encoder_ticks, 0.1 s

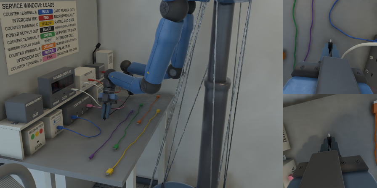R joints 10 -1 96 -25 -92 81, 423 -372 46, -3 -42 -91, -100 5 0, 12. L joints -35 14 78 -21 -105 120, 445 57 46, 1 42 -91, 100 -2 0, 12. Torso joints 753. Base. Camera -77 1392 655, 22 -92 -32, -97 -24 1
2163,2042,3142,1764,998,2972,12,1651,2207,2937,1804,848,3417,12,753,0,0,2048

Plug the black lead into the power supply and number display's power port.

2166,2016,3172,1764,997,2968,0,1640,2187,2966,1805,836,3425,0,753,0,0,2048
